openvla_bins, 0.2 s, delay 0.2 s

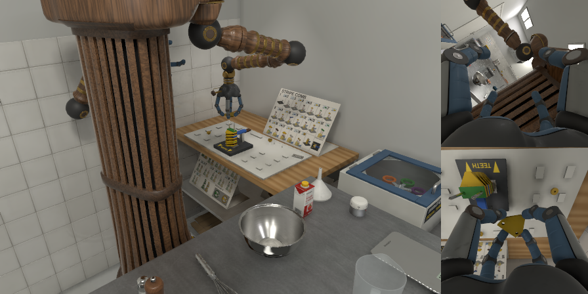R 50 -194 1938, 2 89 45, 13 -45 88, 54, tips 0 -37 179, 36 0 179, 0 36 179, -35 0 179. L -251 -431 1647, 65 2 -76, 1 -100 -1, 138, tips 0 79 179, 78 0 179, 0 -79 179, -78 0 179. Base. Camera 1714, -2 -90 -44

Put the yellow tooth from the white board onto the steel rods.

128 136 99 127 84 107 51 128 128 128 128 128 128 128 128 128 128 128 128 128 128 128 128 128 128 180 128 128 128 128 128 128 128 128 128 128 128 128 128 128 128
